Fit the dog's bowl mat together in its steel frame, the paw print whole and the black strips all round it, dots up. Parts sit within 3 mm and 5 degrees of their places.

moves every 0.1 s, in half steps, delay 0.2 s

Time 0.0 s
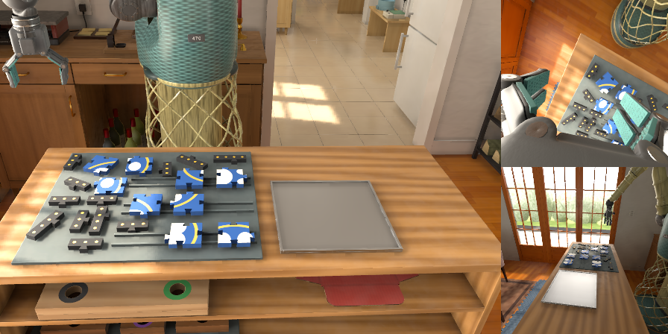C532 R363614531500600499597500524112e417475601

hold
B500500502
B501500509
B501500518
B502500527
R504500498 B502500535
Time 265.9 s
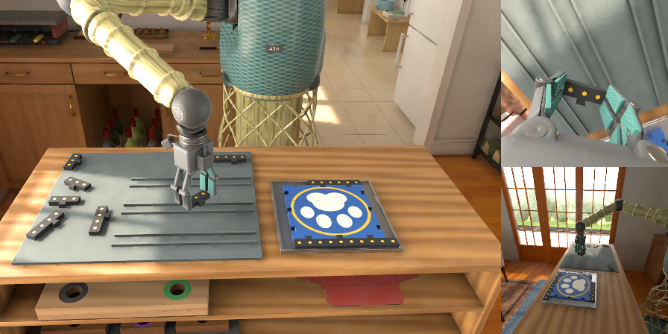C532 R476660474500600499563501578070e393561552

R597500543500468500500e542498472
R593498542500468500500e545496472
R588498541501470498500e547496472
R585500538501470498500e546498474
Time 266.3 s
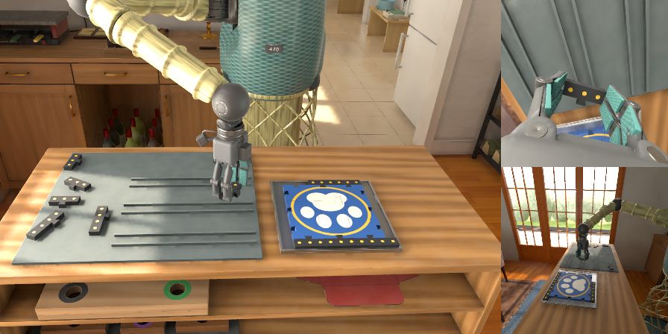C532 R497660484500600499542501591070e403560546

R578504535500468500500e545502475
R569508533500468500500e544504477
R560516528501468498500e535510480
R552522523500468497500e531514482
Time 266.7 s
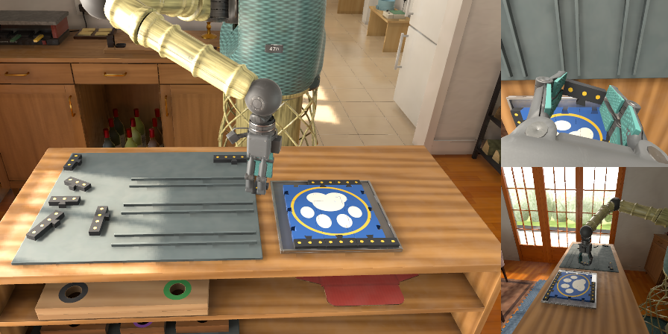C532 R514661491500600499520501598070e413560540

R540528518498472499500e527520484
R528526513500478500500
R521520510500488500500
R513514506500494500500
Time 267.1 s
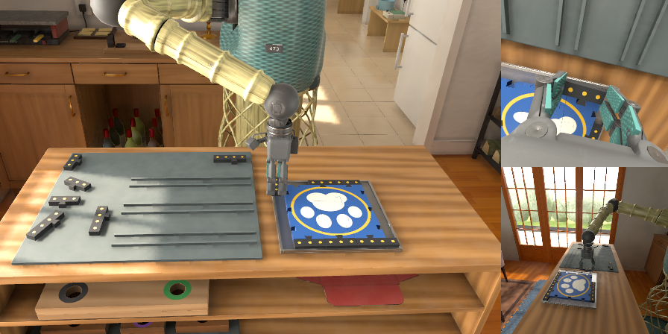C532 R523667495501600499499501600070e419563536

R507508504
R502504501
hold
R500500500
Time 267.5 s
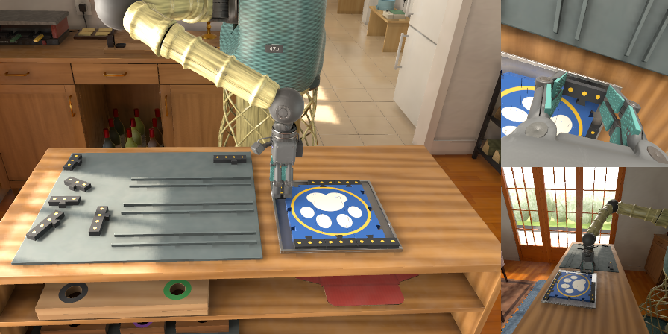C532 R525669496501600499496501600070e421564536

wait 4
R500500500
hold
hold
R500500500
hold
hold
R499500502498502499500
hold
R500500503500500497500
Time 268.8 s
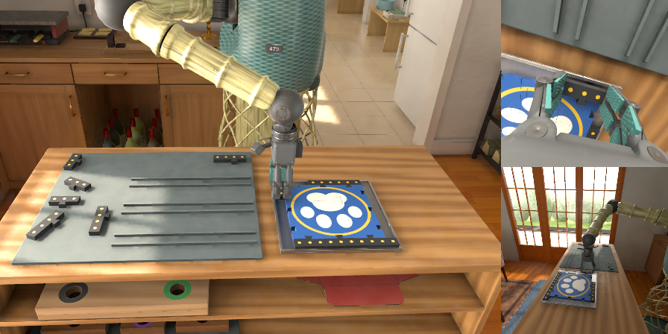C532 R525669496501600499496501600070e421564536

R502502501
R502506501
R502508501
R500508500
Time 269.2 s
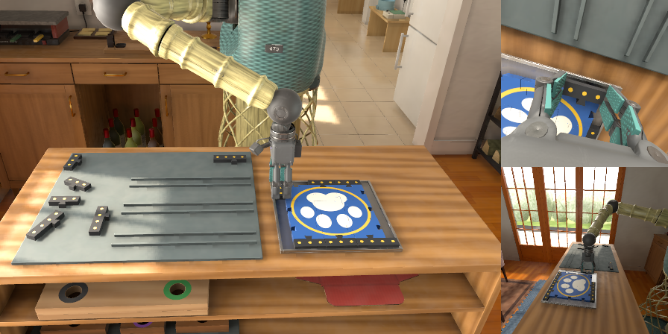C532 R525670496502600499497501600070e420565536

R500506500
R500506500
R500506500
R502508501
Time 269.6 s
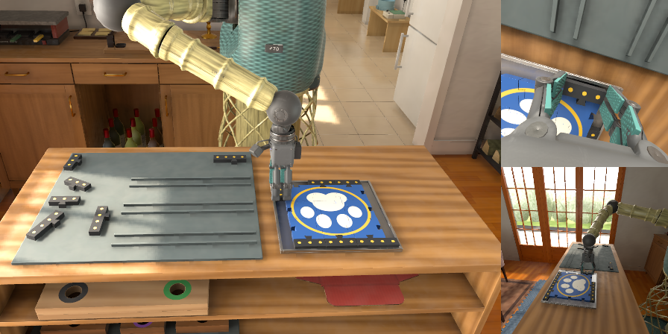C532 R525671497503600499497501600070e420565536

hold
hold
R502504501
R502500501502500501512
hold
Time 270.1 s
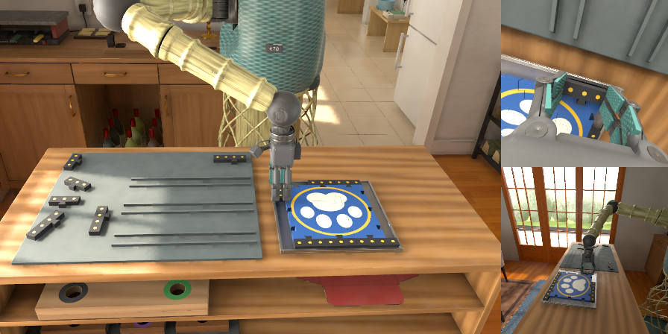C532 R525671496503600498497502600070e420565536

hold
hold
R500498500
R500490500
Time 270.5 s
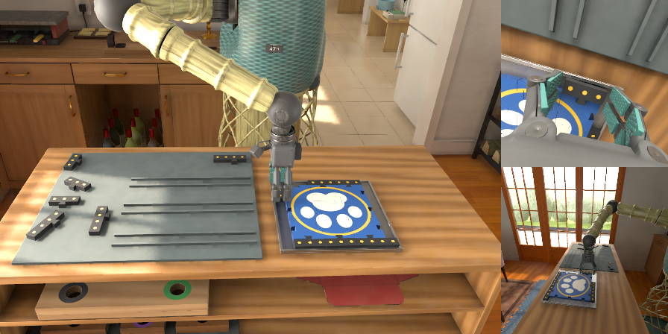C532 R525671497502600499497501600082e420565536

R500482500e495496503
R503484500
R504492501499500502500
hold
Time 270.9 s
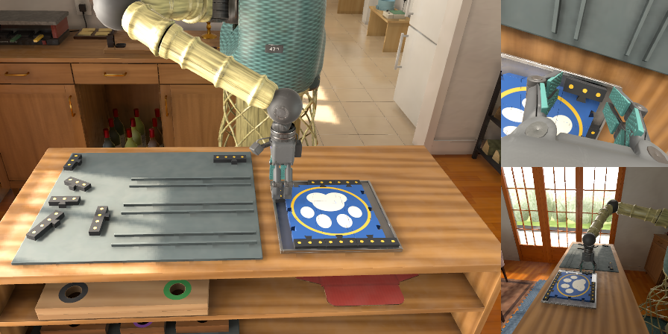C532 R525668497502600499497501600082e420565536

R503498500
hold
R500500500500500500460
R502500501500500500460
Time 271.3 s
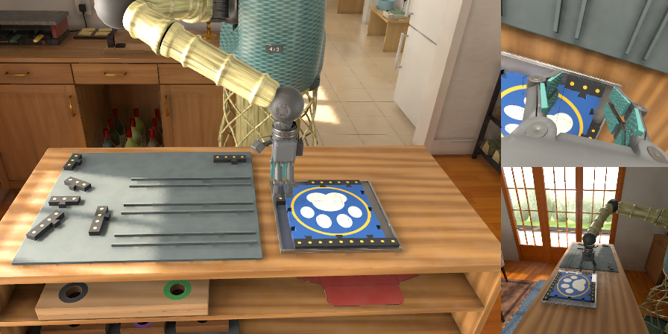C532 R525668496501600498497502600082e421564536

R502500501500500500460
R500500500500500500460
R500500500500500500473
hold
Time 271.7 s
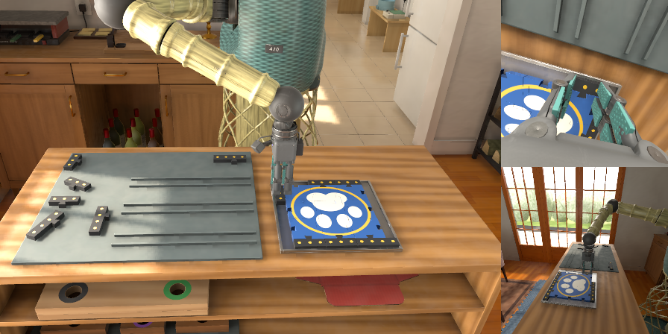C532 R525668496502600498497502600027e421564536

hold
hold
R500502500
R502506501502500501500
R502510501
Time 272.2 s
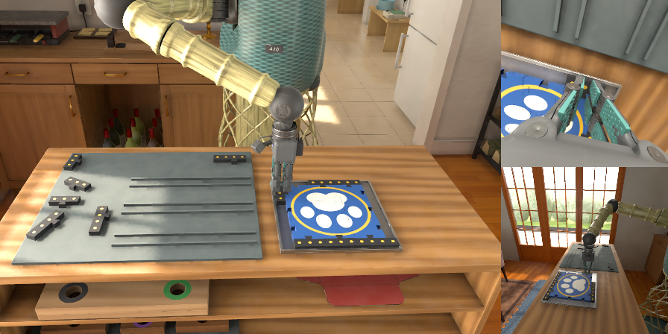C532 R525668496502600498497502600013e421564536

R503512500
R500512500
R500514500
R500514500
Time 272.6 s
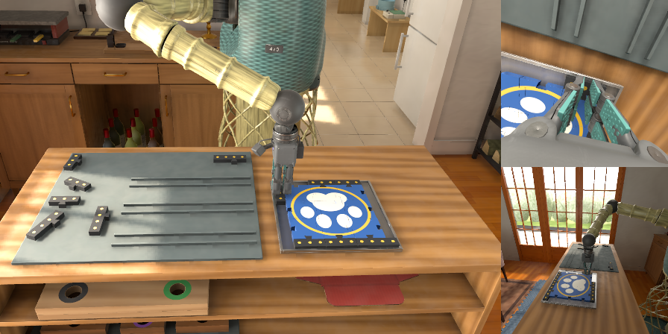C532 R526671497501600499497501600013e422565535

R501510498
R501510498e498510499
Re498512499
hold
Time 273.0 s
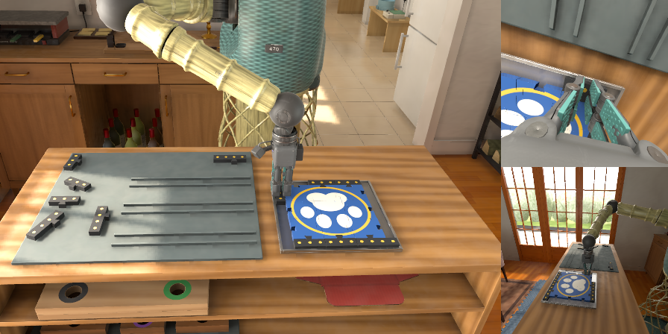C532 R526672497501600499497501600013e422566535

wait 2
R500506500
R500500500500500500540
R500490500500500500540
R501480498498500499540
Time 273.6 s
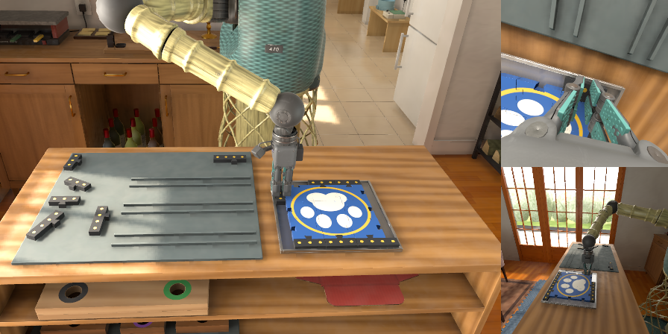C532 R526672497501600499497501600014e422566535

R498468499498500499540
R491462498500502500540e488482508
R473464495502504501539e473486514
R454470490500506500500e458484522
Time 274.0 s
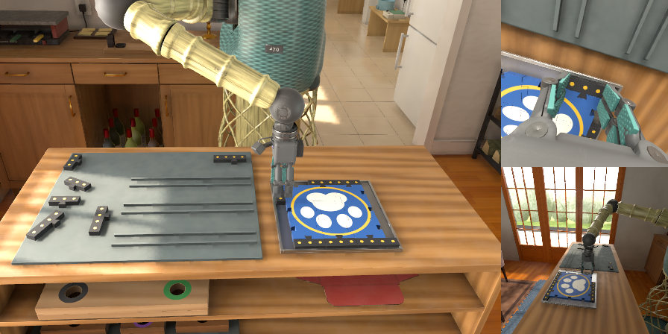C532 R525667496501600498497502600080e420562536

R432478484500506500500e444490529
R415486480500506500500e437494533
R404494477500508500500e431498538
R399498474502508501500e434506538
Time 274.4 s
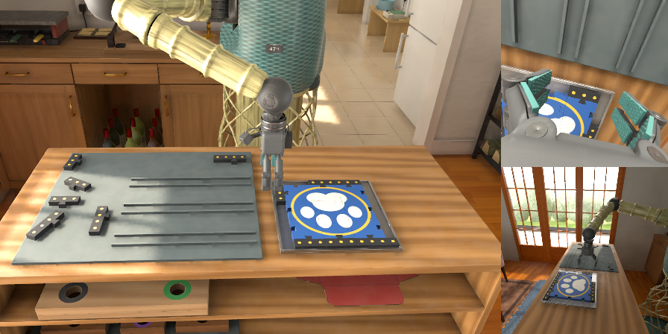C532 R513661494501600499501501600108e409560542

R399500474502506501500e435508539
R399500474500506500500e439506540
R400500475499508502500e441506542
R400500475499508502500e448506540
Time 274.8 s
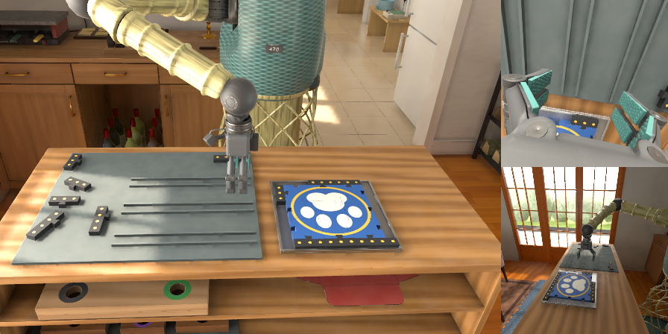C532 R491660488501600499507501600108e394561551

R401500474500506500500e451506539
R399500474500508500500e454506539
R400500475502508501500e459506536
R400500475500506503500e463508534
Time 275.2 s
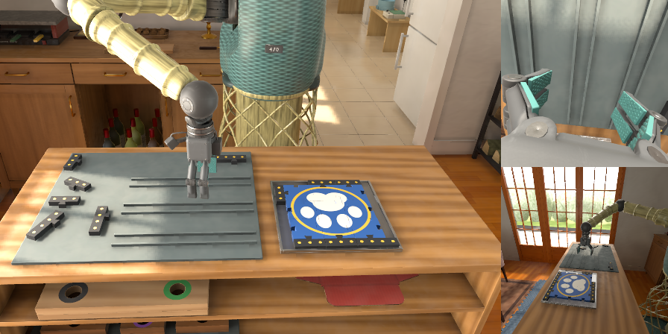C532 R468660482501600499512501599108e382563560

R403502475499506502500e463512534
R402500477500508500500e466510534
R400500475500508500500e470506532
R399500474499508502500e474508528
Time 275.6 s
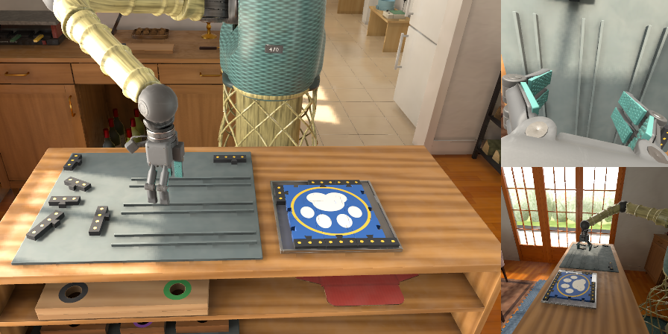C532 R446661477501600499517501598108e374565568

R401498474499508502500e476510525
R403500475500506503500e480514520
R403500475500506503500e484514515
R403500475499508502500
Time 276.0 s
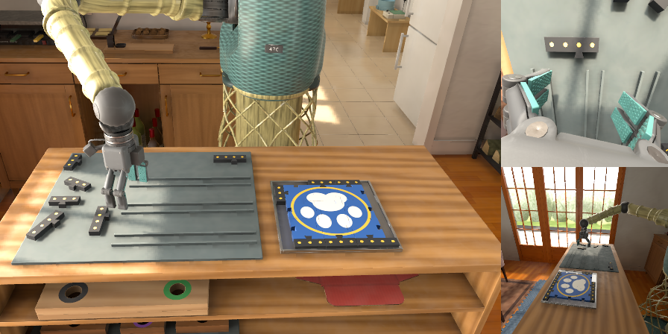C532 R423661471501600499523501597108e369568574

R406498475499508502500
R410498479499506502500
R419502478499506502500e492514509
R427508480499508502500
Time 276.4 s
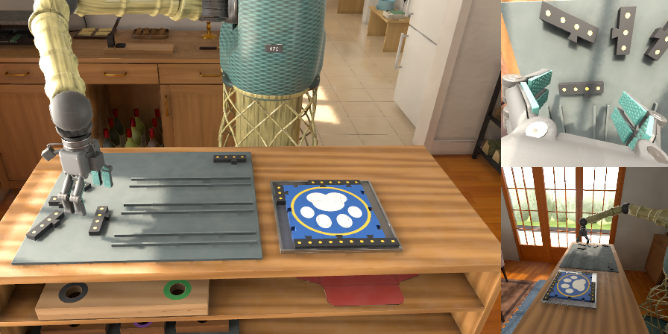C532 R401661466500600499528501596108e366569576

R439518485500508500500
R448524487500506500500
R462526489499506502500
R472526492
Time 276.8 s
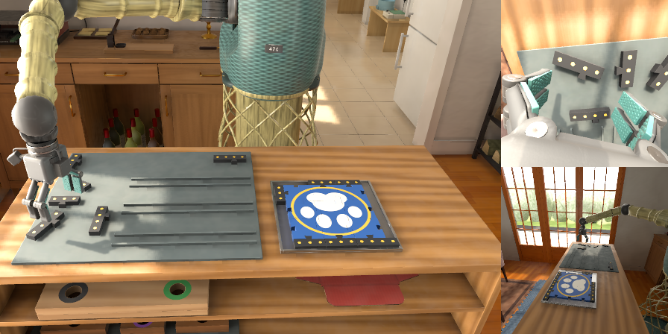C532 R386664462501600499533500594108e366573576

R481522497499504502500
R488514498
R494506498
R498502499
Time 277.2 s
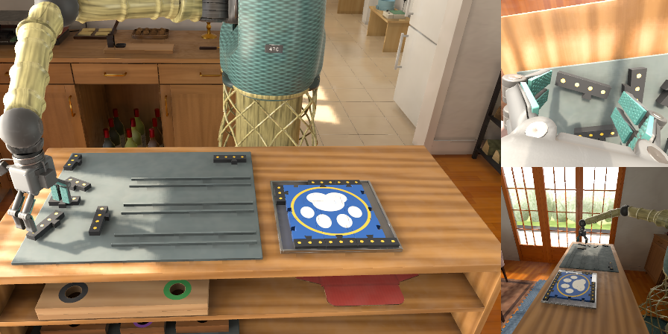C532 R380669460500600499537501593108e367575575

hold
hold
hold
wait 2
R503498503
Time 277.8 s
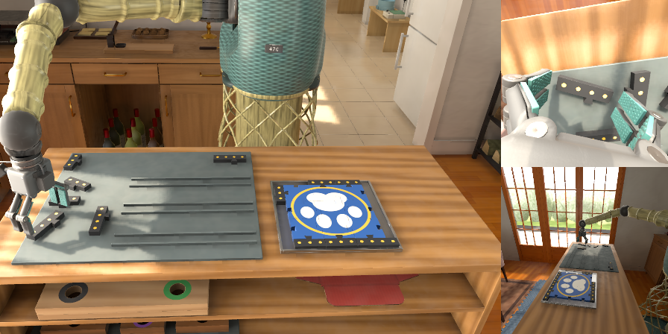C532 R379670460500600498537501593108e367575575

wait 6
R502500501
R502504501
R500508500e499510502
R500512500
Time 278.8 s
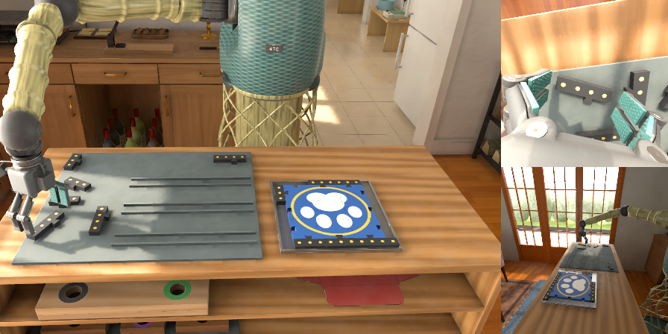C532 R379670460500600498537501593108e367575575

R502514501
R503512500
R502510501
R502508501
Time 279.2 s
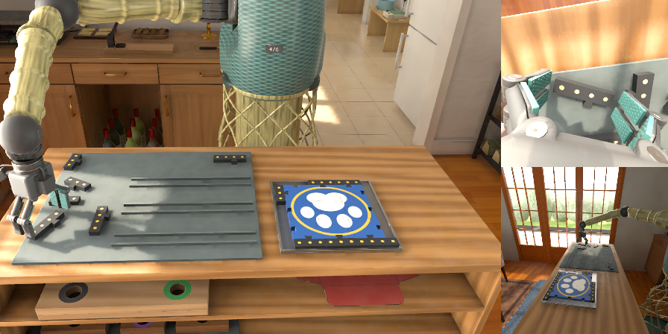C532 R379673460500600498537501593108e367577574

hold
hold
R502500501500498500481
hold
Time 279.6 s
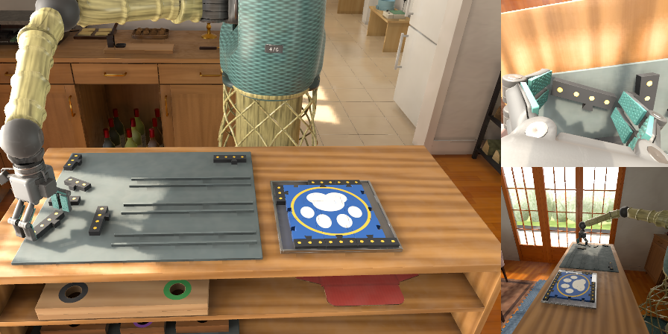C532 R379675460500600498537501593108e367578574

hold
hold
hold
hold
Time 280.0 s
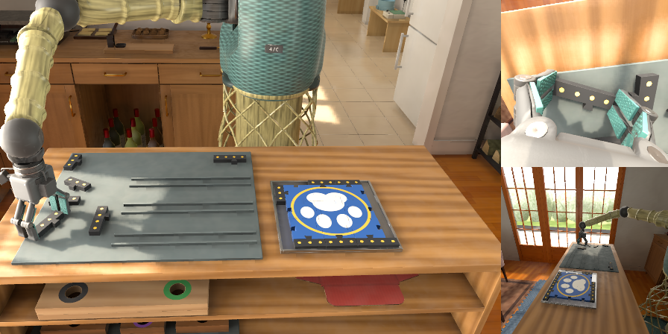C532 R379675460500600498536502593095e367578574

R501490498
R503476500502502501490
R504458501
R510450503500502500500e493482515
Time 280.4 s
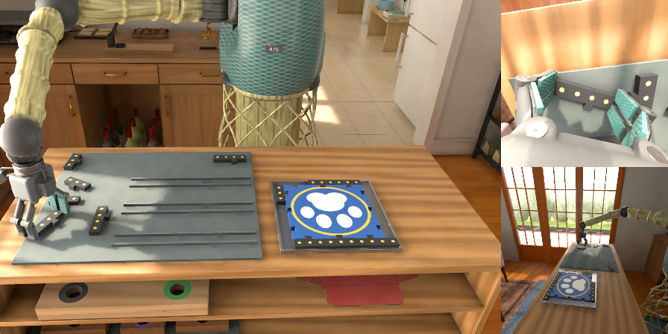C532 R379673460500600499536501593095e367576574

R526454509500508500500e492484512
R545460515500514500500e495478509
R570472523500518500500e495476512
R589482528500518500500e499482504
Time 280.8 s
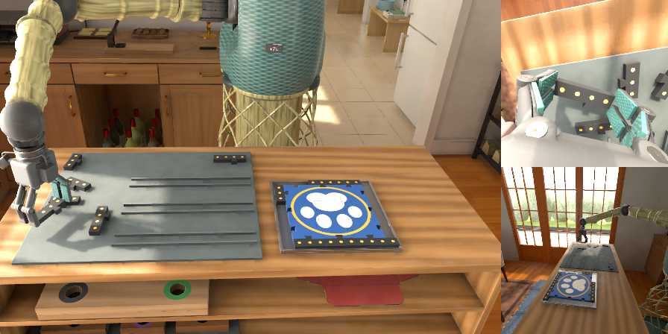C532 R384663462500600498542502591094e365572577

R599490532500520500500e503482500
R599496532501520498500e505484497
R598498533501518498500e506492492
R599500534501518498500
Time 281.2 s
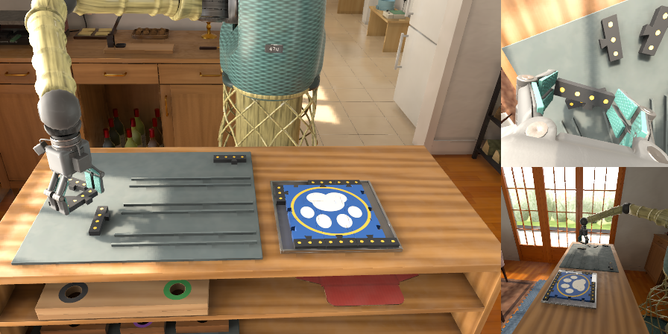C532 R405661468499600498555502583094e366568578

R603500533501520498500
R605498531501520498500e518484481
R602496531501518498500e521488478
R602498534501518498500e524488475
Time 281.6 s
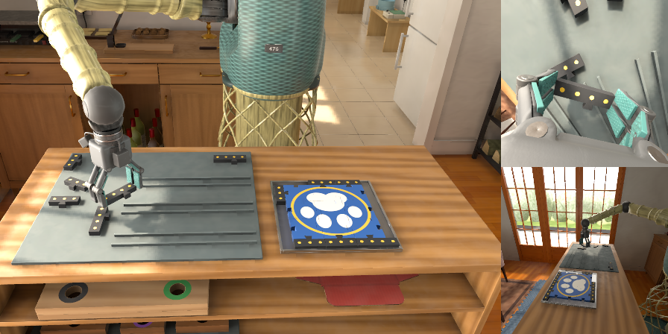C532 R427661476500600498567502574094e369564574

R601498533501520498500e527488471
R602498531500520500500e530490468
R601500533500518500500e533488468
R601500533501518498500e538488464
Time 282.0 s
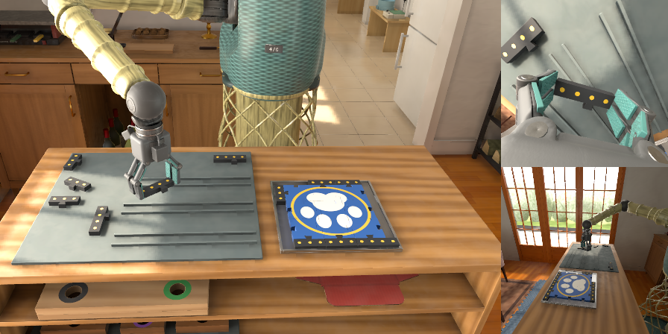C532 R449660483500600498577501563094e375562568

R599498532501518498500e538490464
R602498531500520500500e544488461
R599500532500520500500e551486459
R599500532501518498500e552488460
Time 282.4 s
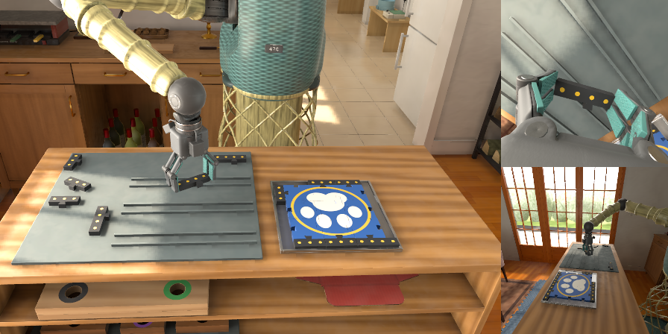C532 R471660490500600498586501551094e384559560

R601498533501518498500e556490459
R601498533500518500500e559490458
R600498530498518499500e563490459
R599500532500520497500e568490460
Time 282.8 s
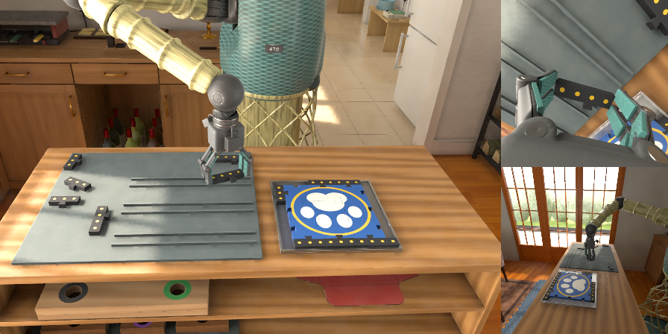C532 R494660497500600499592501539094e397556551

R595500531501520498500e565492463
R589500528500518500500e563492467
R583504526500518500500e561498468
R574508524500518500500e559502471
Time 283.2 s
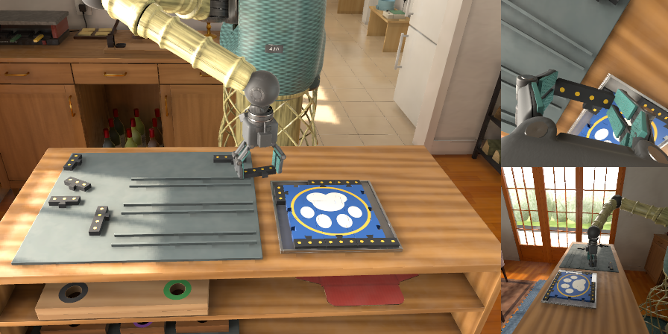C532 R514660504500600499597500524094e412554542

R563520519500520497500
R551528517500520497500
R541532514500516500500
R531532510500512500500e529516485
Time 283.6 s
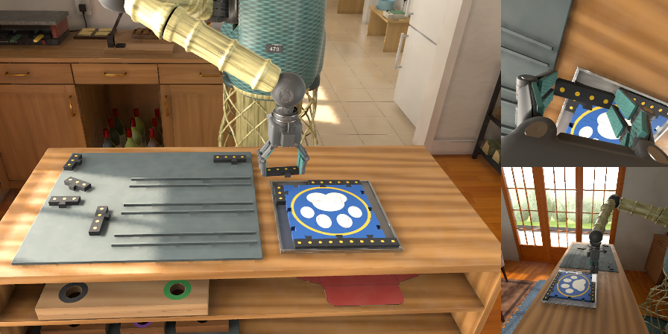C532 R529665508501600499600499509094e424555537

R522526508e518520489
R512518505498504499500
R506508502
R504504501500500500500
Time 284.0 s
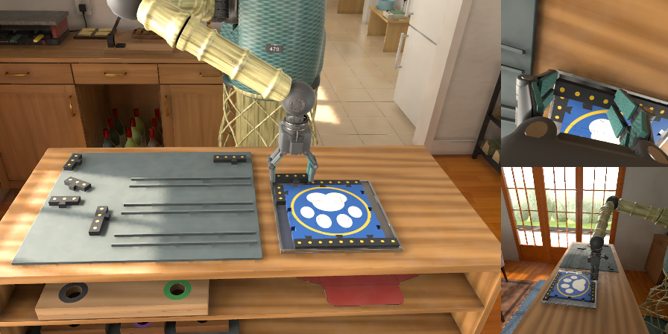C532 R534670510501600499600499503094e429558534

hold
hold
hold
hold
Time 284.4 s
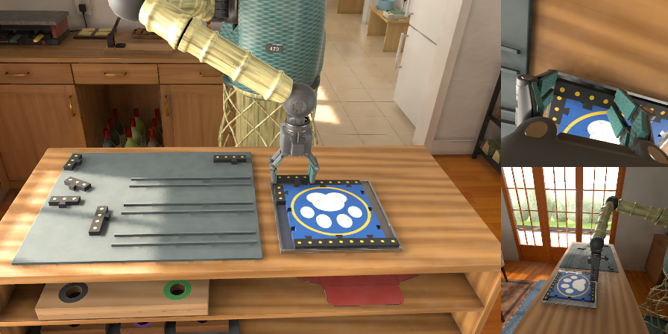C532 R534671510501600499600499503094e430558534

hold
R500500500
R498500499
hold
R500500500
hold
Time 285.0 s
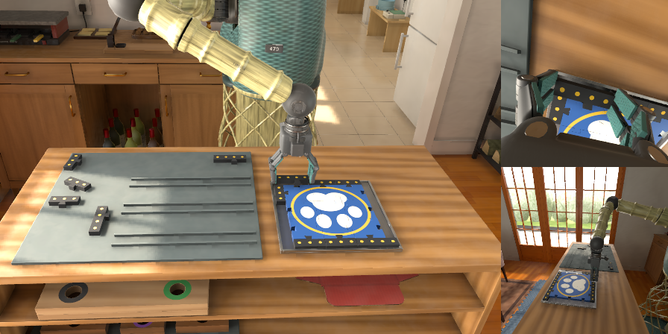C532 R534671510501600499600499503094e430558534

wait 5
R499498502498498499500
R499500502
R499504502
R500506500
